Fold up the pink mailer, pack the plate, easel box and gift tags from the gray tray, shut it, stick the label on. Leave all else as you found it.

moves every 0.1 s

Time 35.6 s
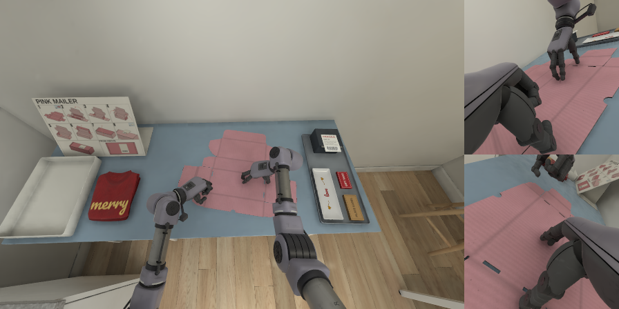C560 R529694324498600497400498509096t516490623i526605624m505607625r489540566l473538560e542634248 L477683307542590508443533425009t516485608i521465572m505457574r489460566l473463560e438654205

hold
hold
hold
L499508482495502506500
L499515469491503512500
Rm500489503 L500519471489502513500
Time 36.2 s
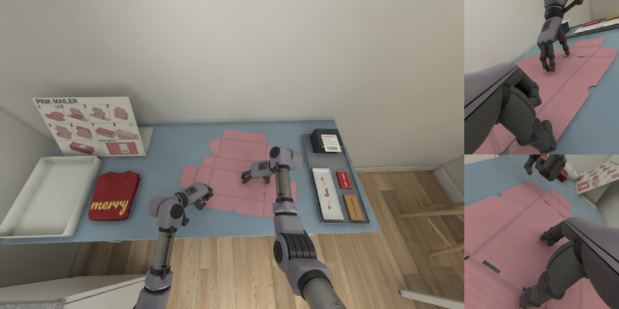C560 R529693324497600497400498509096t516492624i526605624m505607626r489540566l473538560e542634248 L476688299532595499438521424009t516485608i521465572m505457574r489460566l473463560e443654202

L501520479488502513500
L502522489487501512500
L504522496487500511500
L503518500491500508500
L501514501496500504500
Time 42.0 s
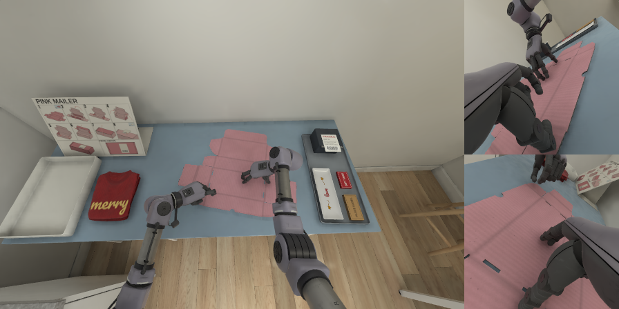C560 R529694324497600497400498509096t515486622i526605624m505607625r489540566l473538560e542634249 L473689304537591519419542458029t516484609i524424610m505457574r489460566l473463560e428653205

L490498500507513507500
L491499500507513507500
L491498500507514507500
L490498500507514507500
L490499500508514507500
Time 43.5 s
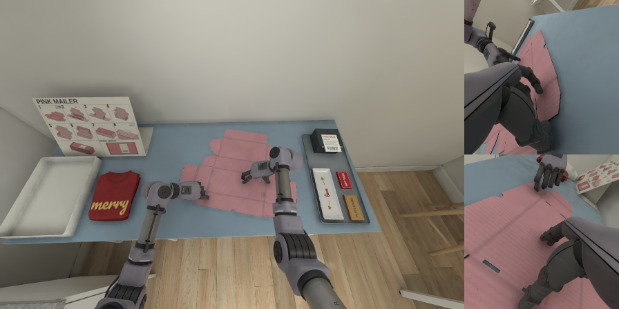C560 R529695325497600497400498509096t515487622i526605624m505606625r489540566l473538560e541635250 L461698310516594530401514507030t515485608i524423610m505457574r489460566l473463560e425653220

L507503494499501497500
L503502494499503491500
L502501494499504485500
L501500493499505482500t502499500
Rm500490504 L501500493499505483500t502498500
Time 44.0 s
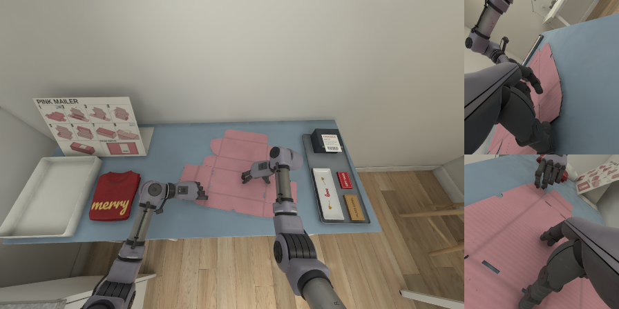C560 R529694324497600497400497508096t515487622i526605624m505605625r489540566l473538560e542634248 L463695308535589528406533513031t514486608i524423610m505457574r489460566l473463560e419651220

L501498494
Rm500491505 L503495495499500495500
L504489495
Rm500491504 L506485494t502497499
L510483493499501498500
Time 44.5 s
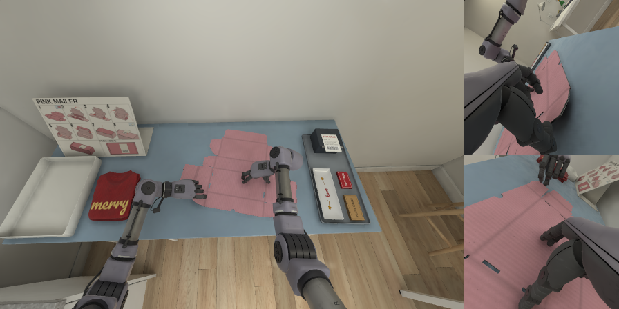C560 R529693324497600497400497508096t515487622i526605624m505606626r489540566l473538560e542634248 L463690308540587528409538514031t515486609i524423610m505457574r489460566l473463560e415649221

L514483493t502496499
Rm500492503 L518486492499500497500t502496499
L517490492t501497499
L510495493
L502497495
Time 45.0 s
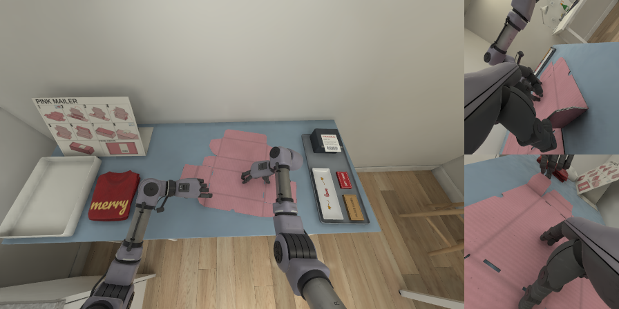C560 R529694324497600497400497508096t515487622i526605624m505607625r489540566l473538560e542634248 L470682307543586527410541515028t516483608i524423610m505457574r489460566l473463560e418650220

L490492496497497499500t500499500
L483487495494494500500
L487492493491491500500t499500500
L493500492488489500500t499502501
L496503491487488500500
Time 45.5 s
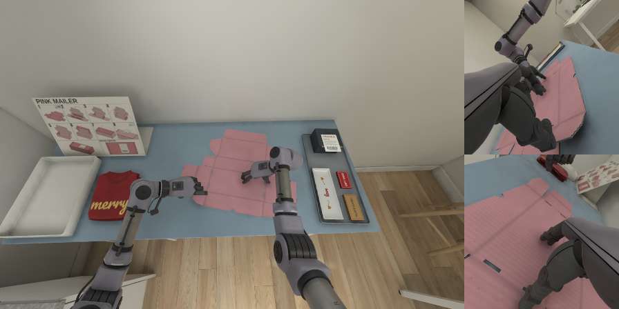C560 R529694324497600497400498508096t515487622i526605624m505607625r489540566l473538560e542634249 L465679305540590520409541494029t516484608i524423610m505457574r489460566l473463560e411648217

L496503490488488500500
Rm500490504 L496505490488488500500
L496505491487488499500
Rm500489504 L497505492488488499500
L496506492489488500500
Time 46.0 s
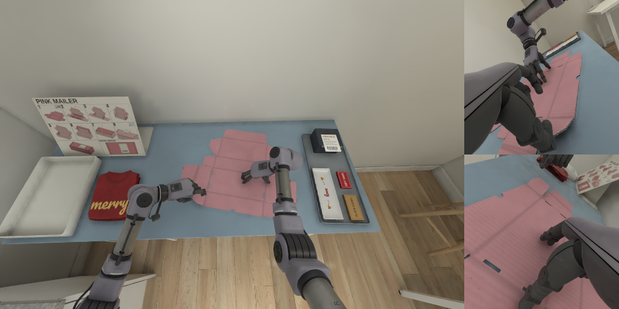C560 R529694324497600497400498508096t515487622i526605624m505607625r489540566l473538560e542634248 L463681302537592507414537464030t516485609i524423610m505457574r489460566l473463560e411649212

L496509491491487499500
L496510492493487498500
Rm500489503 L497507493
hold
L499501497500500500500
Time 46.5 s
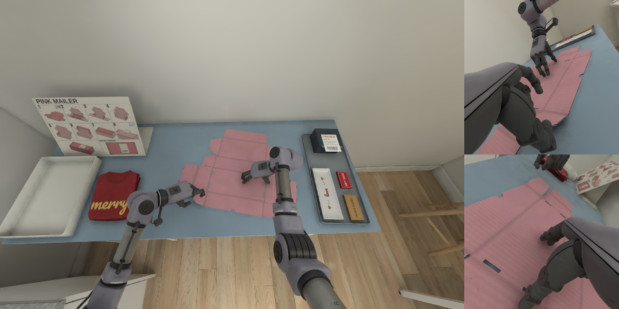C560 R529694324497600497400498508096t515487622i526605624m505607625r489540566l473538560e542634249 L462683300538592505421536450030t516485609i524423610m505457574r489460566l473463560e411649207

Rt500501501
Rm500489504 L499504496500498500500
L497511495498492498500
L496517494497486496500
L496520494497483496500
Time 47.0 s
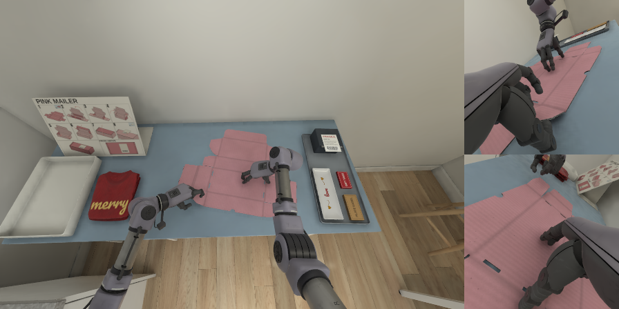C560 R529694324498600497400498508096t515487623i526605624m505607625r489540566l473538560e542634249 L461688300541591509431537438030t516485609i524423610m505457574r489460566l473463560e412649203

L497517495498486496500
Rt500502500 L498510495499492498500
hold
Rm500488504
hold
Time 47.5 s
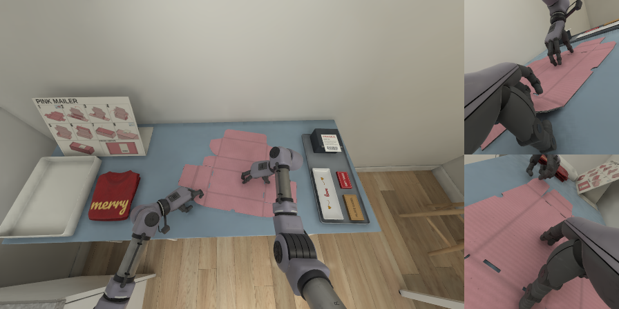C560 R529694324497600497400498508096t515488622i526605624m505607625r489540566l473538560e542634249 L461692300542590512439538431030t516485609i524423610m505457574r489460566l473463560e415649198

L501503497
Rt500500499m500488505 L505508499
Rt500498499 L509511502
L510507505
Rt500499501 L509503507
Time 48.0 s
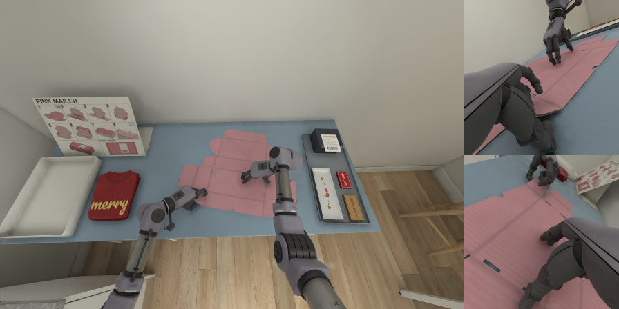C560 R529694324497600497400498508096t515487622i526605624m505607626r489540566l473538560e542634249 L465694303542590512439538431030t516485609i524423610m505457574r489460566l473463560e420651200

L509503506
Rt500501501m500488504 L511502503
L513502498t500499499
L515501495t500499499
L515500493
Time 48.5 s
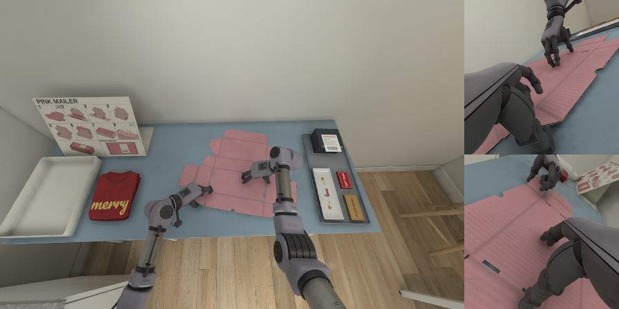C560 R529693324497600497400497508096t515487623i526605624m505605626r489540566l473538560e542634248 L471694305541590512438537431031t513486609i524423610m505457574r489460566l473463559e429653203

Rm500489503 L517500493
L519500493t503498499
Rm500495503 L518499495
Rm500497503 L514495499t504497499
Rm500501504 L511489503497499498500t504497499
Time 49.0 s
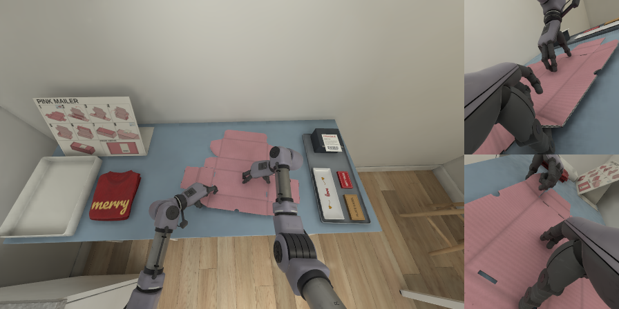C560 R529693324498600497400498508096t515488623i526605624m505598625r489540566l473538560e542634249 L476691304541590512438537431032t513487609i524423610m505457574r489460567l473463559e436653202

Rm500503504 L508486508494498498500t505496499l500499502
Rm500505504 L507484513493497498500t505495498
Rm500506503 L507484516492496498500t506494498l500500499
Rm500508503 L508487518492496498500t505493497r500501499l500500499
Rm500509503 L509490519492496498500t505492497
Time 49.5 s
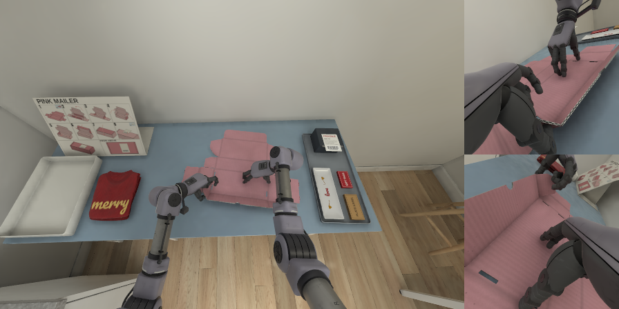C560 R530693324498600497400498508096t515488623i526605624m505599626r489540566l473538560e542634249 L477685312542591501441527424034t514489610i524423610m505457574r489459567l473462559e439654212

Rm500511502 L509493517493496498500t505491496r500501498
Rm500512502 L508496509
Rm500513501 Lt506492495
Rm500513501 Lt505495496r500500501
Rm500511501
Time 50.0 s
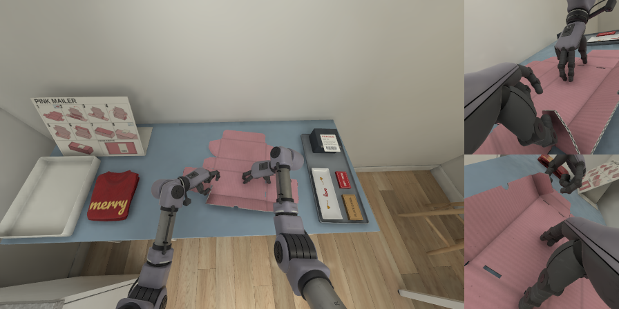C560 R529694326498600497400498508096t515488623i526605624m505605626r489540566l473538560e541635251 L478684318543590498444525421023t520478605i524423610m505457574r489460566l473462559e440654220

Rm500510501 Lt500501500
Lt499503501
Rm500511500 L496501497t498504502
Rm500512500 L494501497t497505502
Lt497504501
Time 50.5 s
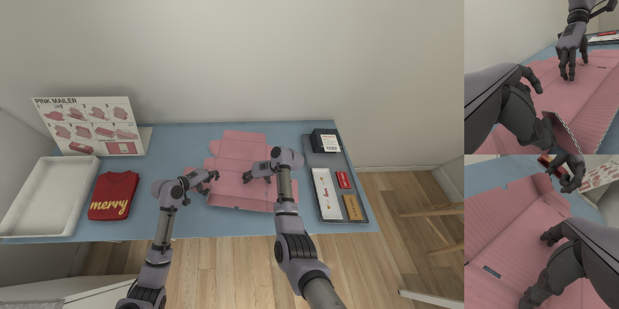C560 R531693324498600497400498508096t515488623i526605624m505605626r489540566l473538560e542634248 L478683316543590498444525421028t517483607i524423610m505457574r489460566l473462559e440654218

Rm500512499 Lt498504501
hold
Rm500513499 Lt499502500
hold
R494519489 L492501497501500501500
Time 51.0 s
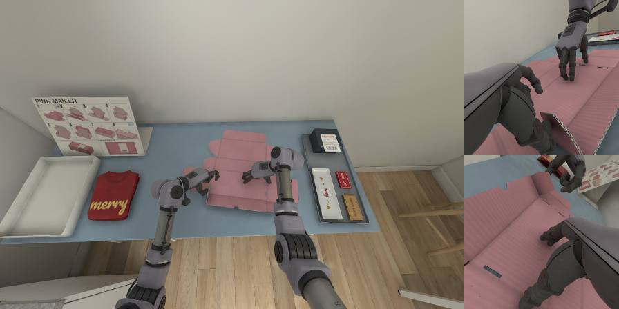C560 R531693324498600497400498508096t515488623i526605624m505606625r489540566l473538560e543634248 L478683316543590498444525421030t515485608i524423610m505457574r489460566l473462559e440654218

R496518489495499494500 L481498497504501504500
R497517490m500513500 L475494497505501507500
Rm500512500 L477488497505501507500
R495517490 L488484496504501505500t501500500
Rm500510500 L500484494
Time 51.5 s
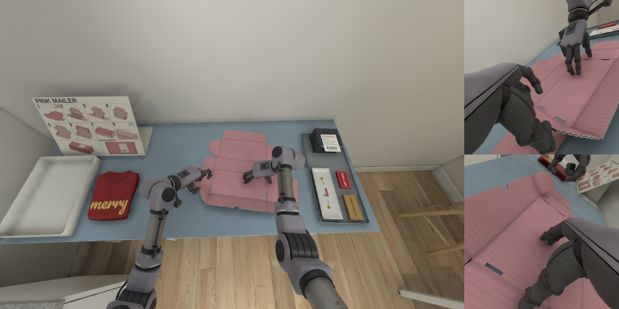C560 R532693324498600496400498508096t515488623i526605624m505608625r489540566l473538560e543634249 L470677315535594505440526424030t515485608i524423610m505457574r489460566l473462559e433653216

L511491493
Rm500509499 L516503493
L513515493
Rm500508500 L503524494
Rm500507500 L492524495
